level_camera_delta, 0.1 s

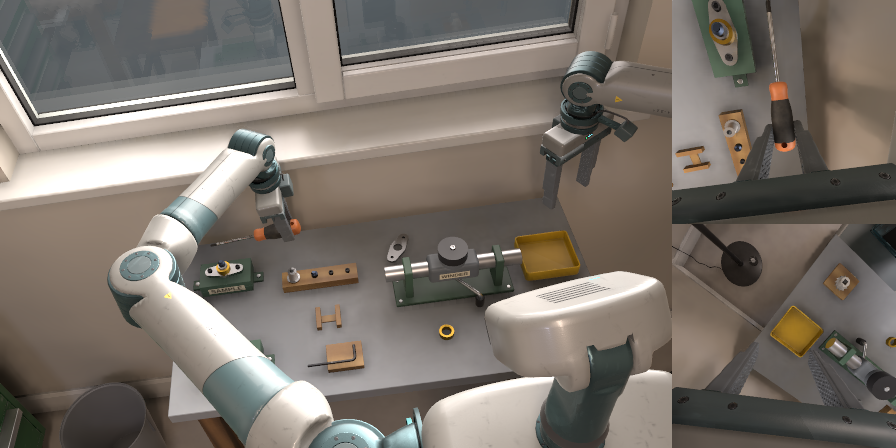R 332 969 907, 1 100 0, -82 0 -57, 80. L -229 1070 954, 8 99 12, -10 -12 99, 32. Base. Camera 1151, -9 74 66, 99 11 0

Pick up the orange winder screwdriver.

R500500500 L536440487500501483468 B500500500
